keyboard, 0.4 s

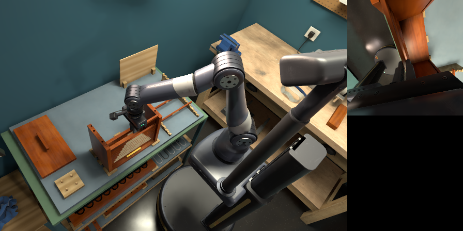R -25 881 558, 1 100 1, -66 0 75, 8. Base. Camera 1146, 14 79 59, 99 -17 0

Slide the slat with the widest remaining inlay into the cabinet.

> f42 w1 k1 j1 x8
